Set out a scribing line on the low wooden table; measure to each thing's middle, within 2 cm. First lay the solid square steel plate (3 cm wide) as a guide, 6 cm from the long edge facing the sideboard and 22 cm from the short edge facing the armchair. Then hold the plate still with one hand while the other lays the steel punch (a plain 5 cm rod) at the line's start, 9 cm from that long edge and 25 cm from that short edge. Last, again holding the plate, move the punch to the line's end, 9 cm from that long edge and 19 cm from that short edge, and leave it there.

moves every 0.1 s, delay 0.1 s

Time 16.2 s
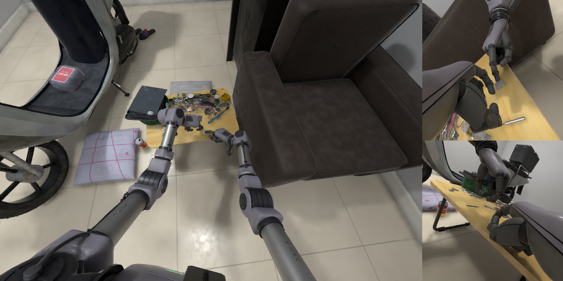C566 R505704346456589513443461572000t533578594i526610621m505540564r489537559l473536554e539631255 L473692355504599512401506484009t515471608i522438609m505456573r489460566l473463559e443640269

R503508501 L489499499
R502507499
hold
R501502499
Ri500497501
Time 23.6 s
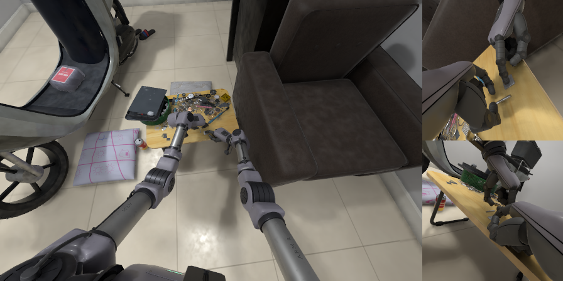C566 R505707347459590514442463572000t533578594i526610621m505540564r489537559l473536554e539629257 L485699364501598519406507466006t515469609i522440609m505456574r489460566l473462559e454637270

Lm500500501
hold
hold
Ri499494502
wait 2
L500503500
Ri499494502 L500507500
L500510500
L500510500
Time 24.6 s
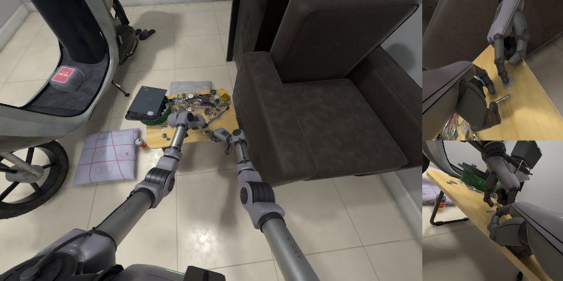C566 R505707347459590513442463572000t533578594i526610621m505540564r489537559l473536554e539629257 L485701364501598519406507466006t515468609i522440609m505456574r489460566l473462559e454636271

Ri499494503 L500507500
hold
hold
Ri499495502
Lt500496500i499504500
Ri500496501
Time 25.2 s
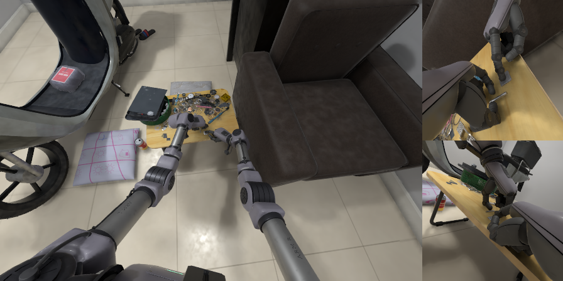C566 R505707347459590514442463572000t533578594i526610622m505540564r489537559l473536554e539629257 L485703364500598519406507466005t515468608i522440609m505456574r489460566l473462559e454636272

Lt500496500i499504500
Lt500497500i499505500
hold
Lt500497500i499504500
Li500504500
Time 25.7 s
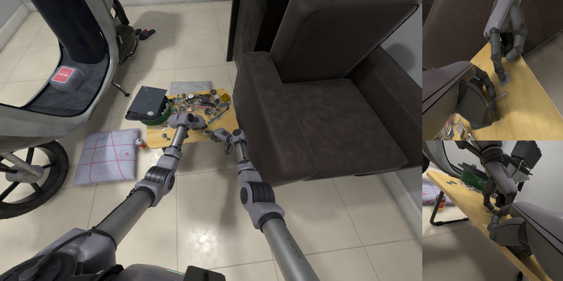C566 R505707347459590514442463572000t533578594i526610621m505540564r489537559l473536554e539629257 L485703364501598519406507466000t515463608i521447609m505456574r489460566l473462559e454636272

Lt501501500i500501500
Lt501498498i500502498m500500498r500499498l500500499
Ri499495502 Lt501497498i500503498m500500497r500500497l500500497
L500497499t501496498m500500497
L500491499500501500500t501496499m500500497r500500497
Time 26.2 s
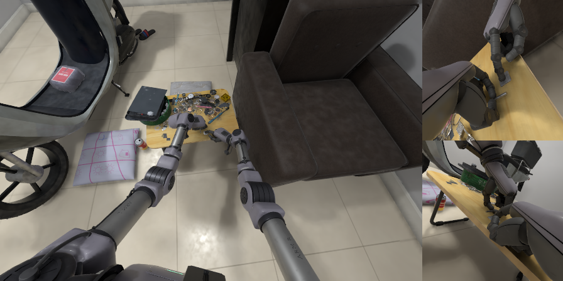C566 R505707347459590513442463572000t533578594i526610621m505540564r489537559l473536554e539629257 L485703364501598519406507466000t515463607i521448609m505456572r489460564l473462557e454636272

L507487504501504500500t501497499m500500497r500500497l500500498
Ri499494501 L515487510501507500500t501498500i500502499m500500497l500500498
L527491510501510500500m500500497r500499498l500499498
L535497505501511500500t500498499m500500499
Ri499494502 L531504498501509500500r500499500l500499500
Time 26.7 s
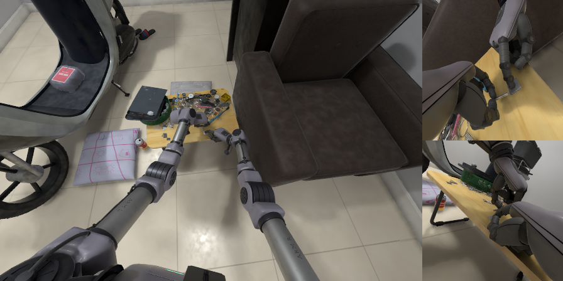C566 R505707347459590514442463572000t533578594i526609621m505540564r489537559l473536554e539629257 L492698367503598520403508476000t515463608i521448609m505456567r489459560l473462554e459629278

Ri500496502 L521510494501506499500
L509513495
Ri499494502 L503511498
R499502499i499494502 L500507500
hold
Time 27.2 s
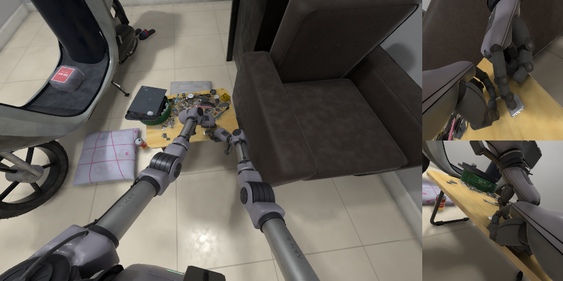C566 R505707347459590514442463572000t533578594i526610621m505540564r489537559l473536554e539629257 L500703366505598521402509484000t515463608i521448609m505456568r488459560l473461555e462623283

hold
hold
hold
hold
L499501498
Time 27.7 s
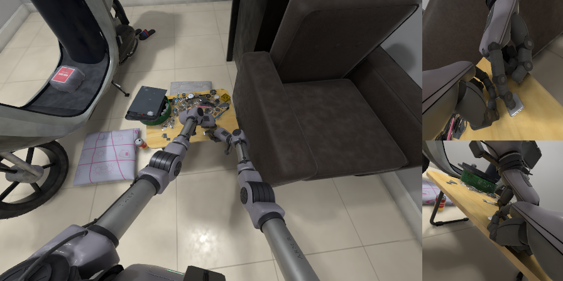C566 R505707347459590514442463572000t533578594i526609621m505540564r489537559l473536554e539629257 L500703366505598521402509483000t515463608i521448609m505456568r488459560l473461555e462623283

L499502498
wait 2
Ri500496502 Lt501497499i500503499
hold
Lt501496499i500504498m500500499r500500499l500500499
hold
Lt501497499i500503499
Lt500499500i500501500
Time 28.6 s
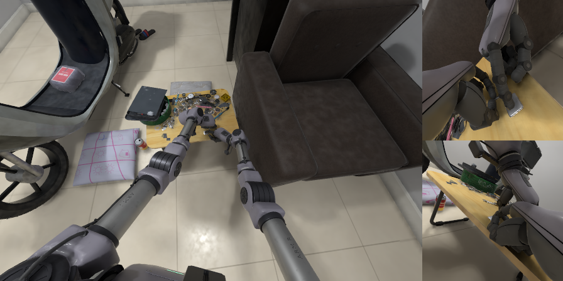C566 R505707347459590514442463572000t533578594i526610621m505540564r489537559l473536554e539629257 L500703366505598521402509483000t515463608i521448609m505456567r488459559l473461554e461624282

L500500499t500501500i500499500m500500501r500500501l500500501
hold
L500498499t500502500i500498500
L500491499t500502500
L499483499t500504500i500494500m500500502r500500502l500500501
L495473500t501505500i501493500m500500504r500501504l500501503
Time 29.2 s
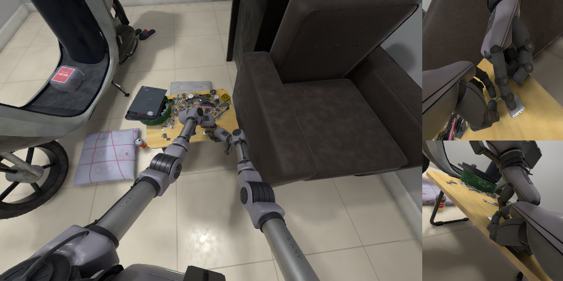C566 R505707347459590513442463572000t533578594i526610621m505540564r489537559l473536554e539628257 L500699365505598521402509483000t515465608i522445609m505456568r488459560l473461555e461627279

L489465502t500501500i500497500m500500505r500501504l500501504
L479459505t500502500i500497500m500500504r500501503
L472460506t500505500i500495500r500500502l500500502
L474468505t501509500i501491500
L482478503t500511501i501489500m500500501r500500501
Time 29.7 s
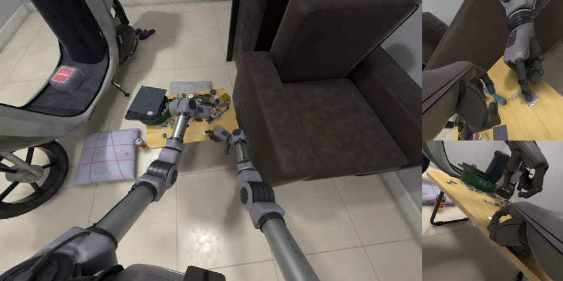C566 R505707347459590513442463572000t533578594i526610621m505540564r489537559l473536554e539628257 L490681368505598522402509483011t515472608i522436609m505456573r489460565l473462559e455632277

R500499499i499494501 L492490501t500509501i501490501
R500494500 Lt500505500i501494500
R502485499500497501500
R503475498501493503500i500500501
R500463498500489505500i500504499
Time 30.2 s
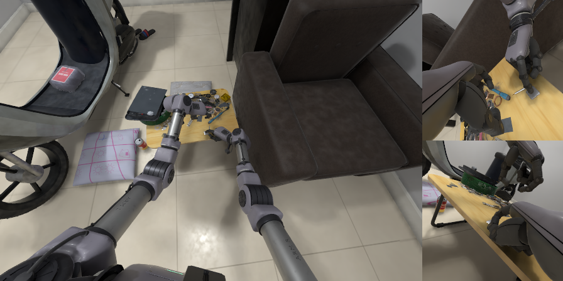C566 R505701346457590512439462569000t533578594i526605623m505540564r489537559l473536554e538631254 L488678368505598521402509483024t515481608i523426609m505456574r489460566l473462559e454631277

R496457498499487505500i500505499
R495462498498488504500
R497476498498492503500
R498489498499495502500
R500496499
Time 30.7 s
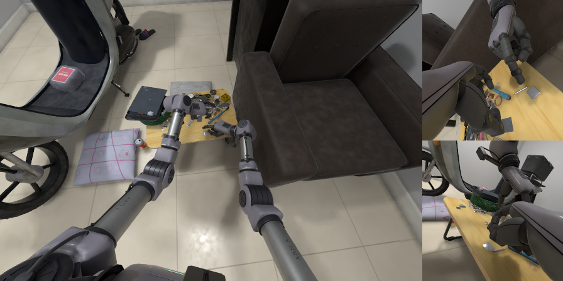C566 R504686345451587503431459559000t533578594i526610622m505540564r489537559l473536554e539630255 L488678368505598521402509483024t515481608i523426609m505456574r489460566l473462559e454631277

hold
hold
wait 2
L500500501
L500499501
hold
